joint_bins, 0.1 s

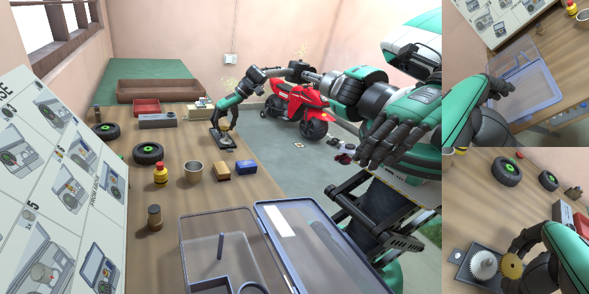R joints 123 92 -99 121 67 -66 47, 525 -381 61, 1 3 -100, 98 -22 0, 33, tips 15 22 125, 24 70 125, 6 70 125, -10 42 58, -22 41 52. L joints 130 52 -69 131 89 -103 77, 422 115 237, -1 0 -100, -100 0 1, 96, tips 15 12 123, 21 -106 124, 4 -106 125, -13 -107 122, -28 -104 102. Torso joints 111. Base. Camera 871 333 452, -37 -77 -52, -92 38 8

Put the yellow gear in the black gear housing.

128 128 128 128 128 128 128 49 128 128 128 128 128 128 128 128 128 128 128 128 128 128 128 128 128 128 128 128 128 128 255 128 128 128 128 128 128 128 128 128 128 128 128 128 128 128 128 128 128 128
